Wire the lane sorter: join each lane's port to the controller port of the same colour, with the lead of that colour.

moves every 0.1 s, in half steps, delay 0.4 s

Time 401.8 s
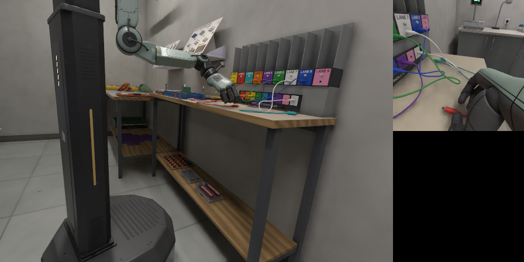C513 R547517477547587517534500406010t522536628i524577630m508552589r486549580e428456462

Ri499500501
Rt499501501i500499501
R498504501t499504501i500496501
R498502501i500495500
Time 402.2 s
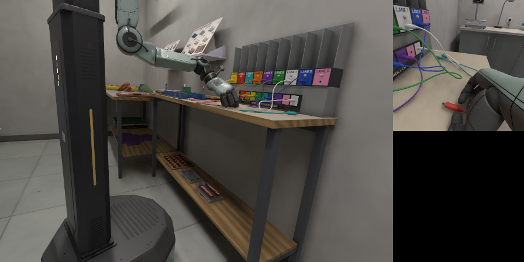C513 R548519477547587518535500406010t523536628i524577630m508552589r486549580e429456462

Ri500495500
Rt499502500i500495500
Ri500495500
Rt499502500i500495500
Rt499503500i500495500
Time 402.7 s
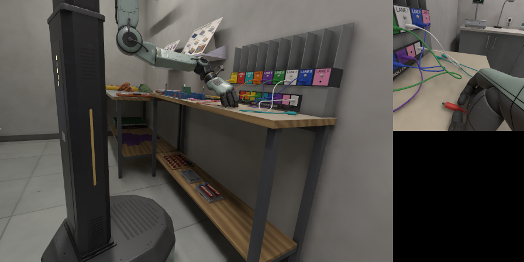C513 R548519477547587517535500406004t523539629i524572631m508552589r486549580e428456462

Rt499504500i500495500
Rt500501500i501498499
Rt500503498i501497497m500500498r500500498
Rm500500496r500500496
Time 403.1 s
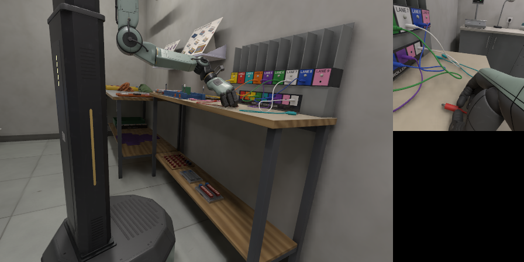C513 R548519477547587517535500406000t523541629i525567631m508552589r486549580e428456462

R500500500t500504498i501496498
R500486500t500505499m500500496r500500497
R499466503500498500500t500505498i500495498m500500496r500500497
R501442509499496498500t500505498m500500496r500500497
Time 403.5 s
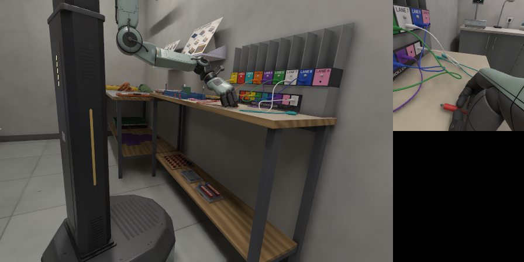C513 R548519477547587517535500406000t523542628i525566630m508553587r486549578e428456462

R500426514495494496500t500504498i500496498m500500496r500501497
R498422526493494497500i501496498m500500497r500501497
R496426537493494497500t501505498i501495498m500500497r500501497
R490442557495494496500t501506497i501494497m500501497r500501497
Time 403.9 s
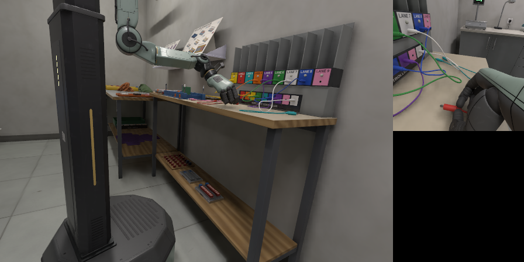C513 R548511478547587518536499407000t523542629i525566631m508553582r486549574e427456462

R485462578495492496500t501507497
R485474589495492496500t501508496i502493496m500501498r500501498
R489482594495492496500i502492496r500501498
R503492597495492496500
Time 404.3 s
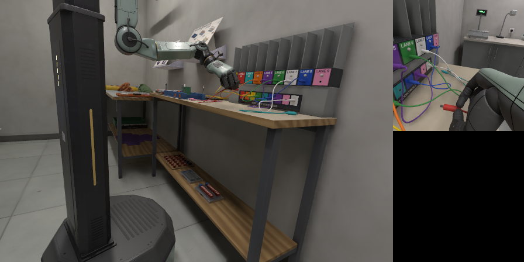C513 R546496486548586516540494409000t523542629i525565631m508553578r486550570e428456462

R518502594493492497500
R532514582496494498500
R539526568497496499500t501507497i501493496
R540542548t501508496
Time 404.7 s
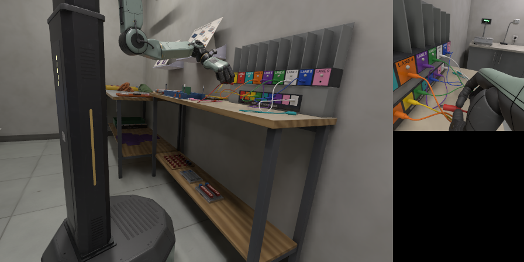C513 R544491507551585514545488412000t523542629i526565631m508554576r486551567e434456467

R536554531i501492495
R523552516502498499500
R513542508
R504524502
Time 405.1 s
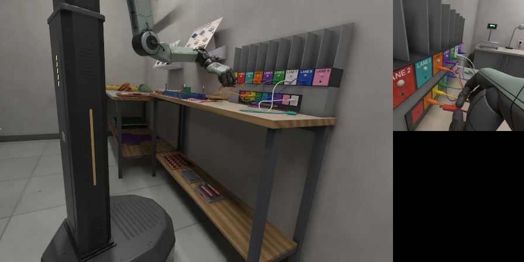C513 R553497522551585513547485413000t523542629i526565631m508554576r486551567e445454478

hold
Rt500508497i500492496
R500500500t500505498i500494497
Ri500495497r500500501
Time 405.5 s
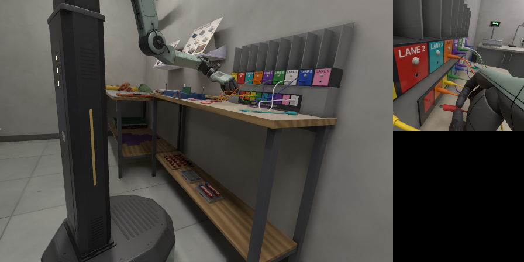C513 R556506525552585514548485414000t523542629i526565631m508554576r486551567e448452482

Rm500500501
hold
R506500501504502495500r500500501
R511502502508504487500
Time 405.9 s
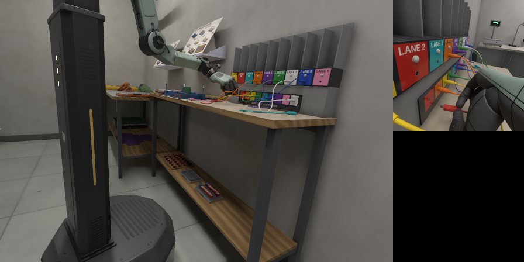C513 R556506525551585514548485414000t522542629i525565631m508554576r486551567e448452482

R512504504509506484500
R513504505507506486500
R516500509
R516500509
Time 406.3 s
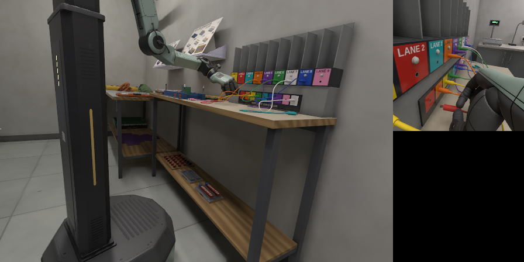C513 R558506525555582516546486412000t522542629i525565631m508554577r486551569e448452482

R518500509
R518500509
R514498507
R512498507
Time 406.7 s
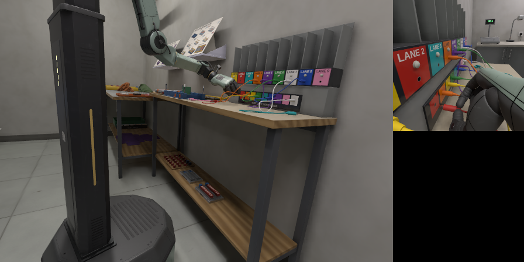C513 R561507527561577517543485411000t522542629i525565631m508554577r486551569e450451484

Rm500500501
Rt501506497i501494497m499500500
Rt501507497i501493497m500500499r500500499
Rt501508497i501492497
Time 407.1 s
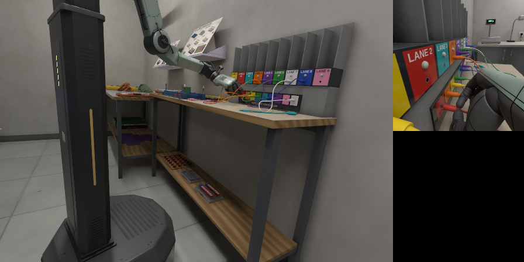C513 R564507528561578516543485411000t522542629i525565631m508554577r486551569e453450486

Rt502509496i502491496
Rt502510495
Ri502491495
R505498504t502515492i502486492m500500501
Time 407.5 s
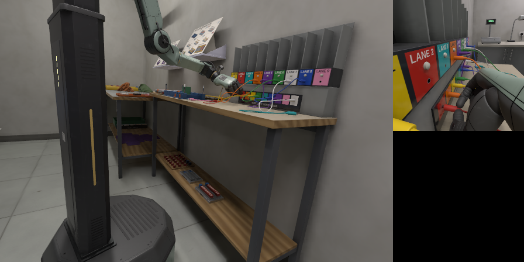C513 R564507528561578517543485411000t522542629i525565631m508554576r486551568e453450486

R507496507t503521488i503481487
R511494512i503480487
R517496515t505522488m500500499
R522498519t505522488
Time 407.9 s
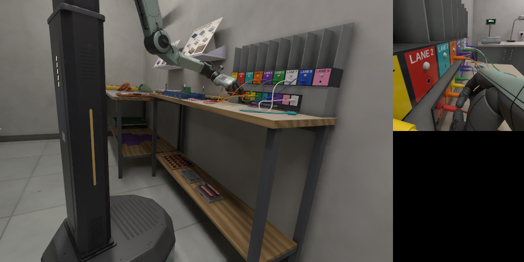C513 R564507528561578516543485411000t522542629i526565631m508554576r486551568e453450486

R526496521i504480487
R523494520
hold
R520492518
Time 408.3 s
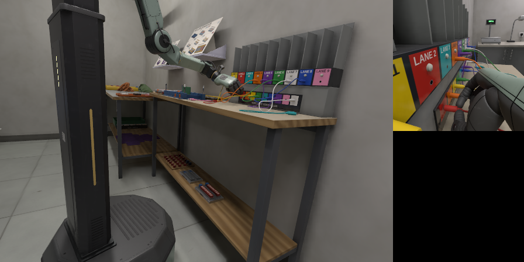C513 R566506529561578516542485411000t519543629i525565631m508554576r486551568e455449488

hold
hold
R503488508504498502500t508518489i504482488m500500501
R485482496506496508500t507509495i502493494m500499506r500498505
R468476485508494516500t505497500i499507498m500499510r500499506
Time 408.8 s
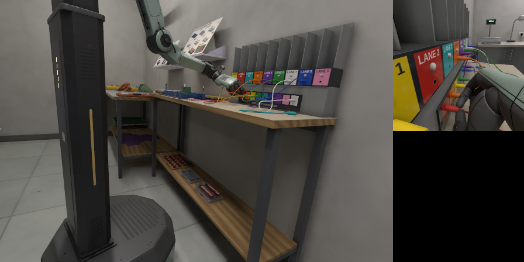C513 R566506530561578516542485411000t517543629i525565631m508554576r486551568e456449489

R454464475512492521500t503493501i498512499m499501509r500497509
R442450471510490518500t501490501i498513502m499500507r500499508
R437436475504492509500t500494500m500499504
R436438490499492506500m500500502r500500502
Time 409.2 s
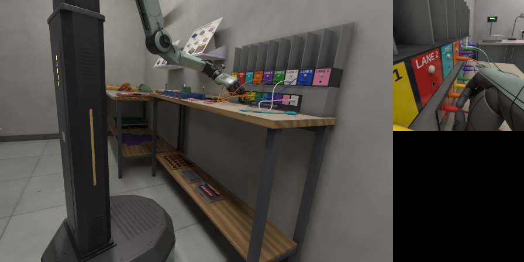C513 R565505529557580520545490411000t520543630i525566631m508553580r486550571e452451484

R433452511498492504500m500500501
R429468534498492504500
R423484554497494502500
R427500566498494501500
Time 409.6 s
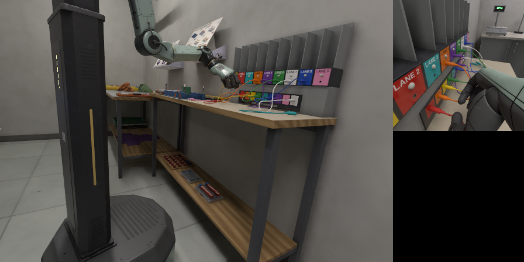C513 R551493524547584528551500414010t522536629i523577631m508552589r486549580e442455475

R433518572499492503500i500499500
R448538569498492504500
R465556562498492504500
R486568541
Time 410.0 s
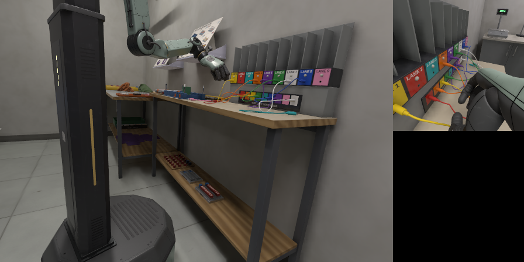C513 R535487533544585528555499417010t522535629i523577631m508553589r486548580e437455474

R508576516501496502500
R521568498
R525554483
R518532483
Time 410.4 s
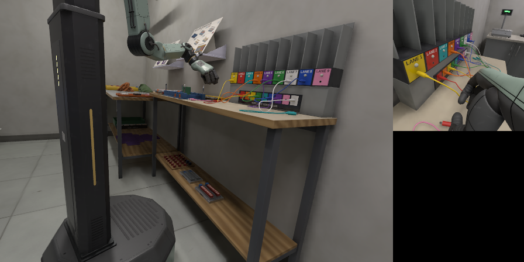C513 R525497547541587529559499420010t522535629i524577631m508553589r486548580e438454478

R507512493
R502502499
hold
hold
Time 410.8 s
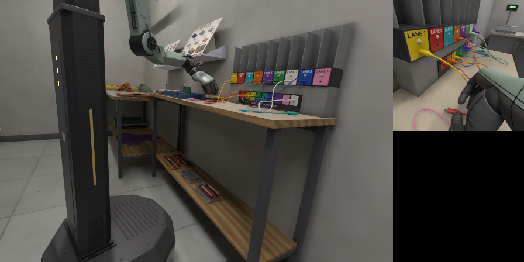C513 R529510546540587530560500420010t522535629i524577631m508553589r486548580e439454478

R504506499
R512516499
R514526500
R508532502
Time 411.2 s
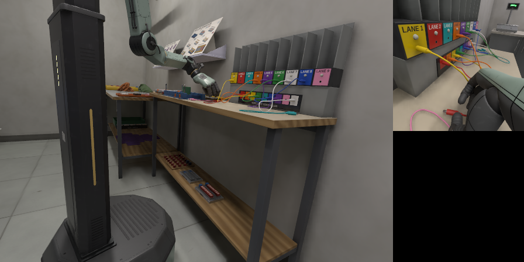C513 R530511546540587530561500420010t522535629i524577631m508553589r486548580e439454478

R503528501
R500520500
R500512500
hold
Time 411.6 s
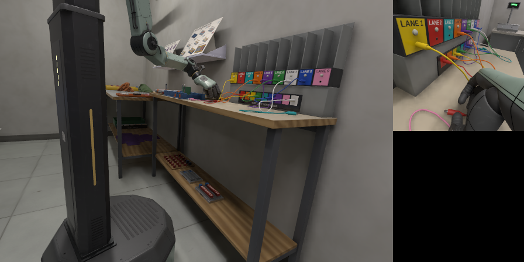C513 R532515545540587530561500420010t522535629i524577631m508553589r486548580e441454480

hold
R500504500t500501501i500498500
R500502500t500504500i501495500
hold
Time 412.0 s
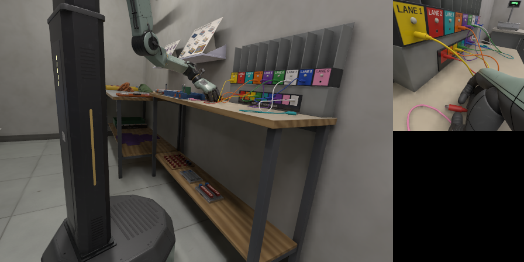C513 R532519546540586531561500420010t522536628i524577631m508553589r486548580e441454481

Ri500495500
Rt499502500i500495500
Rt499502500i500495500
Rt499503500i500495500
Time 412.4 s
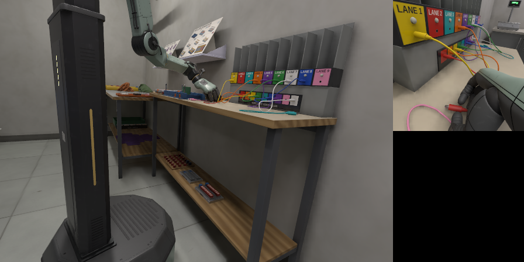C513 R532519546540587531561500420006t523537629i524574631m508553589r486548580e441454480

Rt500504500i501495500
Rt500501500i501498499
Rt500505498i501495497m500500498r500500498
R500502500t500508496i501492495m500500496r500500496
